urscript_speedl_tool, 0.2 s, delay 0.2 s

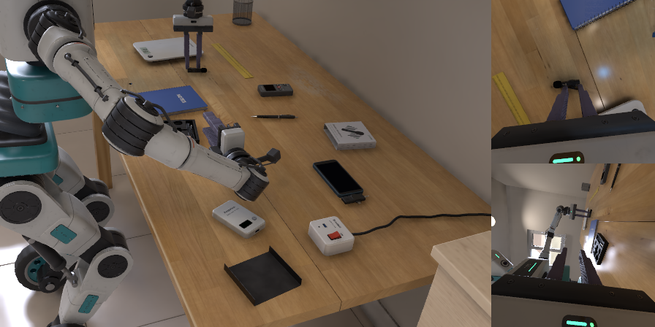R -42 683 1190, -39 0 92, 0 100 0, 31. L -125 800 1785, 2 99 -15, -99 0 -16, 25. Base. Camera 817, 4 55 83, 100 -7 0

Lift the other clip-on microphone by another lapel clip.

speedl(in_tool([0.000, 0.000, 0.097, 0.00, 0.00, 0.00]), a=5) # right
rq_move(193) # right
speedl(in_tool([0.021, 0.000, -0.128, 0.00, 0.00, 0.00]), a=5) # left
rq_move(254) # left
set_base([0.000, 0.000, 0.00])
